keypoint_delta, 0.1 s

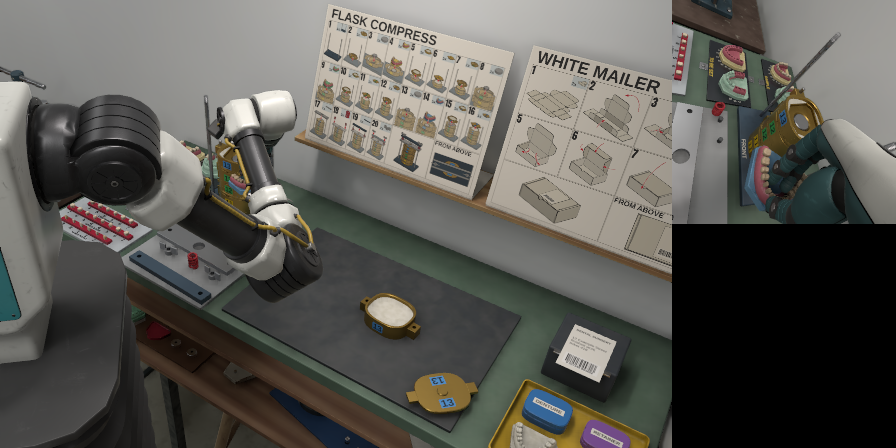R -141 741 1155, 0 100 -1, -40 0 92, 9, tips 14 29 125, 24 52 126, 6 53 126, -10 43 56, -22 42 52. Base. Camera 934, 3 59 80, 100 -5 0

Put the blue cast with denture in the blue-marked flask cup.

R472474529492500506510499494t503520494i498490496m499492496r500500500l500500500 B500500500
